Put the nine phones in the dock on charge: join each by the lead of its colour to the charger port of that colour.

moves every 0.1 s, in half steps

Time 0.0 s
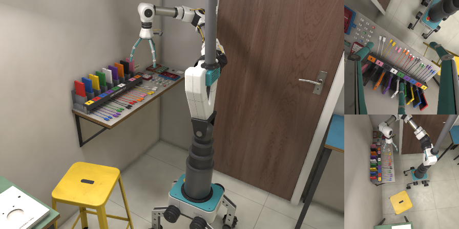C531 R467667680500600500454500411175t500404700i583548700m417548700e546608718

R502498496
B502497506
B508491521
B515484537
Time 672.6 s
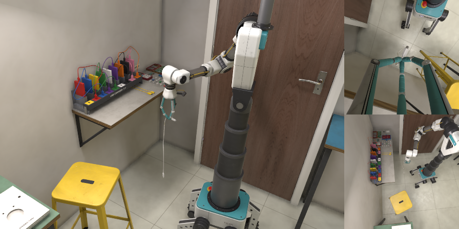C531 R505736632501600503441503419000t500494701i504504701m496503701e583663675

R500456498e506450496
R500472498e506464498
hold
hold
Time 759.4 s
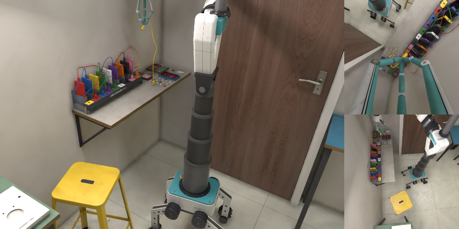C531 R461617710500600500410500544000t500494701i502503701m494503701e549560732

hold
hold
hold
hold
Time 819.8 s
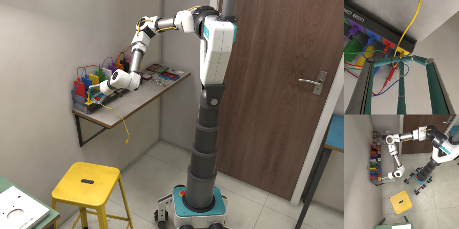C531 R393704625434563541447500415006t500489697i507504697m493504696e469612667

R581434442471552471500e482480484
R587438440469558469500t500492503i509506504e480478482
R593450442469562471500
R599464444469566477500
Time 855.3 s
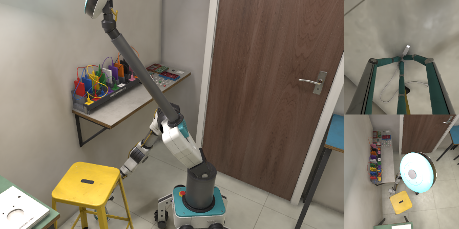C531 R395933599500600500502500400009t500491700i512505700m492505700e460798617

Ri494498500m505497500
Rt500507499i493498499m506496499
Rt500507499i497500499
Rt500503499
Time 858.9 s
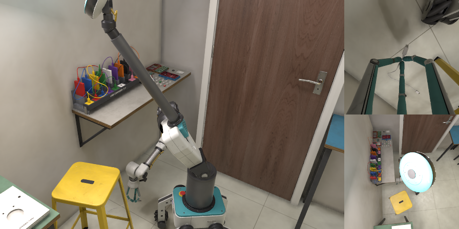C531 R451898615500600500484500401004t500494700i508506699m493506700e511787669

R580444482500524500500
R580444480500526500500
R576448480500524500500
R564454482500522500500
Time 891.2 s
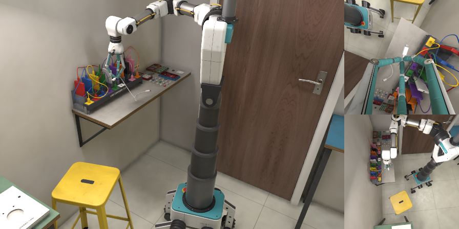C531 R428674635497600502417496556004t500494700i508505699m493505700e501584689

R475574437498504500500
R475572441
R477570445500504500500e457536457
R477568449
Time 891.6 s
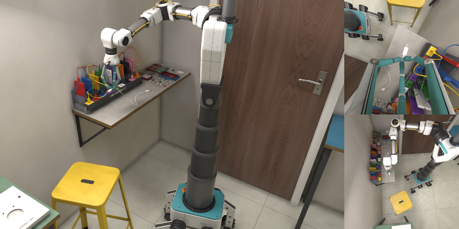C531 R423688624498600502418497558004t500494700i508505699m493505700e493591681

R477566451498504498500
R475566453
R475568453
R475570455498502500500
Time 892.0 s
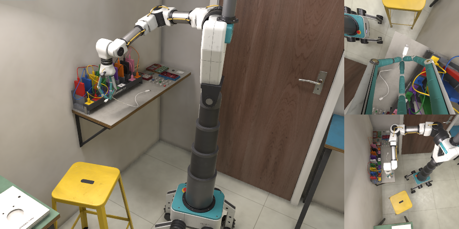C531 R419700617499600501419499559004t500494700i508505699m493505700e487597673

R475570455498504500500
R475568453e471542447
R475566453500504500500e471540443
R473562453e471538439
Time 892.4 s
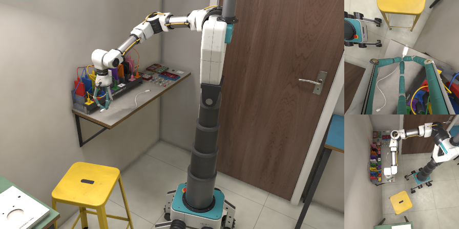C531 R414712609500600500421500561004t500494700i508505699m493505700e481605664

R475560453500504500500
R473554453
R475552453
R475546455502502500500
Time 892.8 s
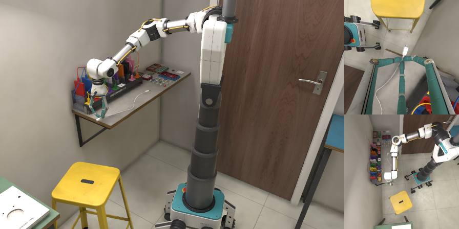C531 R409722602501600500422500562004t500494700i508505699m493505700e477611654

R479544459504502498500
R483538468506502498500
R489536474510500496500
R490534480512500494500
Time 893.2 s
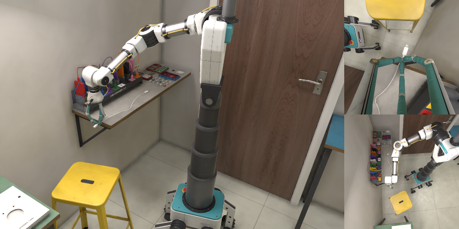C531 R406729597503600504422500563004t500494700i508505699m493505700e474617642

R494532484512500494500
R496522488510500496500
hold
hold
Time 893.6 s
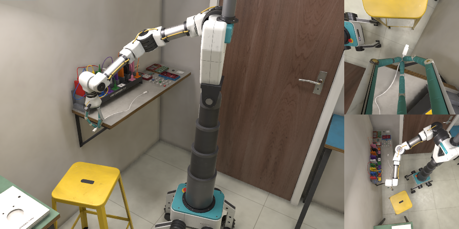C531 R406733596505599509422498563004t500493700i508505699m494505700e473620633

hold
R502498500500500500500
R502498498
hold
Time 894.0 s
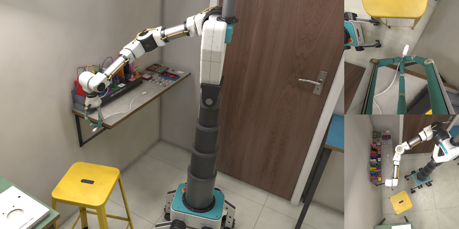C531 R406733596505599509422498563004t500493700i508506699m493505700e473620633

hold
hold
Rt500505498i496497498m505495497
Rt500499499i499499499m501498498
Rt500493499i503501500m495501499
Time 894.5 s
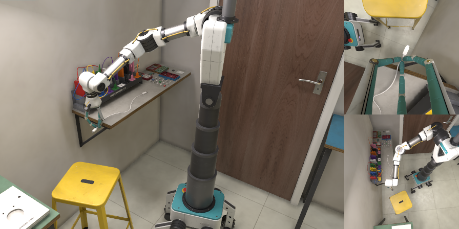C531 R406733596505599509422498563005t500491700i508506699m493505699e473620633

Rt500492500i505502500m493503500
Rt500493500m493503501
Rt500497500
Rm499500500
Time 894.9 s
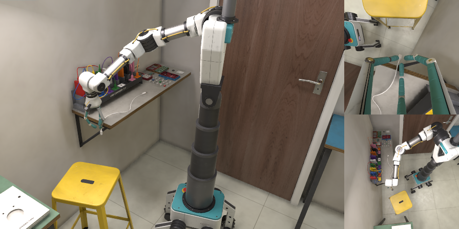C531 R406733596505599509422498563019t500484699i513508699m487508700e473620633

hold
hold
hold
hold
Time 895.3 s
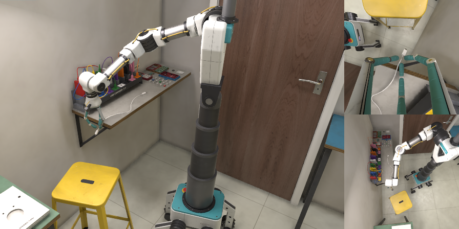C531 R406733596505599509422498563018t500484699i513508699m487507699e473620633

R502498500
hold
hold
hold
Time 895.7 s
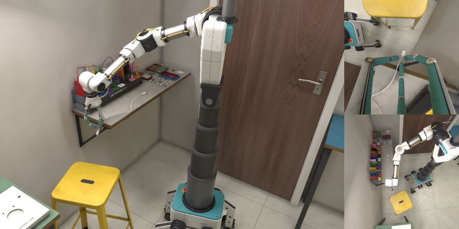C531 R406733596505599509422498563018t500484699i513508699m487507699e473620633

hold
hold
R504500498500490502500i499500500m501500500
R504502498498476502500t500502500i497498499m504498499e500494508
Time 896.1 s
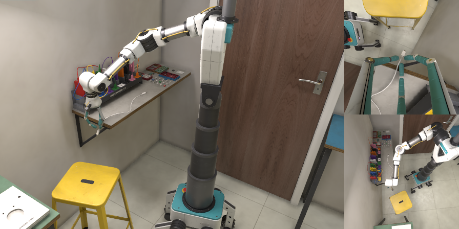C531 R406733596505599509421498562018t500484699i513508699m487507699e473620633

R504504498498458504500t500506498i491495497m509495497
R504504498498446506500t500501500i499499500m502499500
R504506498498436508500i503501501m497502501
R504508498496434508500i505503502
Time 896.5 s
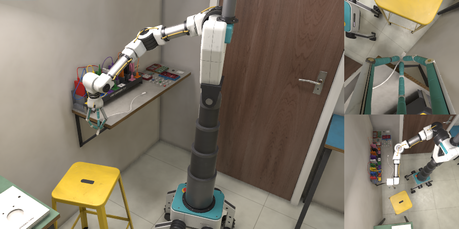C531 R406734596500600508407497537011t500486699i510506699m490505699e473619637

R504508498496438508500
R504508498496448506500m500500501e505496522
R504512500498462506500t500504499i494497498m506497498
R504516500500476504500t500501500i498499500m502499500
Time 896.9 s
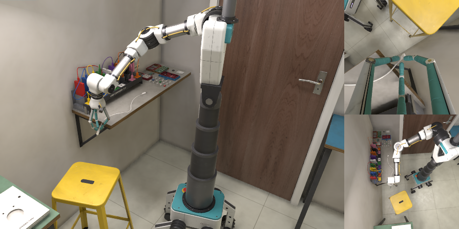C531 R406736596493600505400493506014t500486699i511507699m489506699e475619641

R504514500t500504500i496498500m504497500
R502508498500496500500t500503501i498499501
Ri497498500m504498500
Rt500504500i496498500m504498500
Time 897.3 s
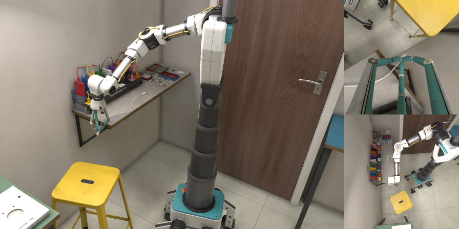C531 R406738596493600505400493501004t500491700i507504699m493504700e475620641

Rt500505500i496497500m505498500
Rt500501500i500499500m501500500
Rt500505498i494496497m507496497
Rt500510496i488493495m513492494
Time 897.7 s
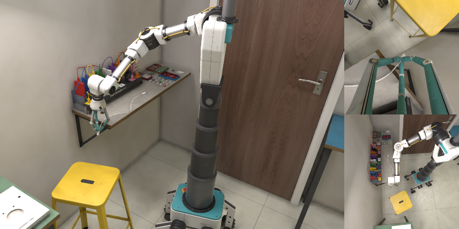C531 R406738596493600505400493501002t500492700i506503699m494504700e475620641

Rt500511496
R502494498
R502484496
R500472494t500508497i492496497m510494496
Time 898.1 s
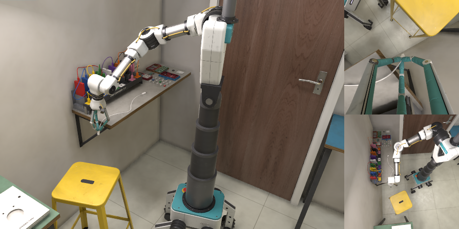C531 R406737596493600505400493501001t500492700i505503699m494504700e475619641

R498464494
R498462494
R500472496
hold
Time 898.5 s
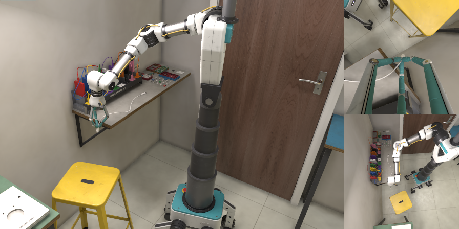C531 R405732595493600505400493501001t500492700i505503699m494504700e474616643

hold
hold
hold
R500478498t500509497i491494496m512493495
R500456496i490494496
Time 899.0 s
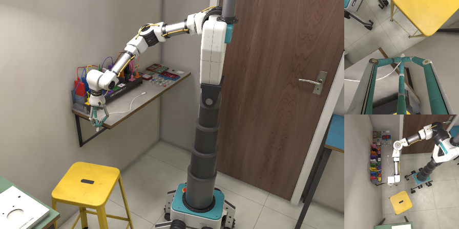C531 R405731595493600505400493501001t500492700i505503699m494504700e474616643

R500430496t500510497e494458520
R504418496e493450524
R504410500502498500500e495446526
R508408506e499442532
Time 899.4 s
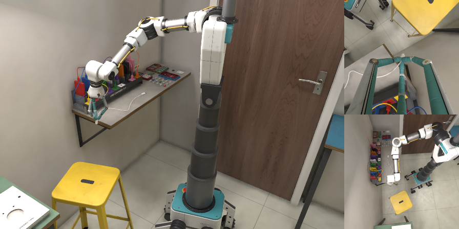C531 R405717595492600505400492501001t500493700i505503699m494504700e474608648

R514408516502498498500
R521408529
R529412541504498498500
R537416553504498498500
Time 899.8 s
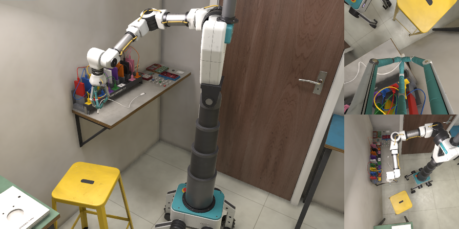C531 R409702601493600506400493500001t500493700i505503699m494504700e475598656

R543420559504498498500
R543424563504498496500e534448565
R542426567506498496500e539444563
R540428569
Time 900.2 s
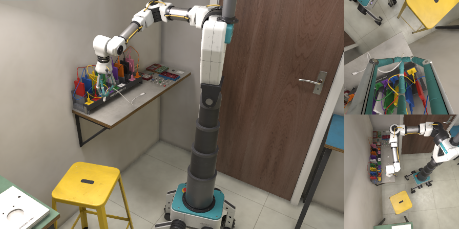C531 R416689612494599508400494498001t500493700i505503699m494504700e481589667

R540432573506498498500
R538436577506496498500
R536438579506496498500
R534442583506496496500
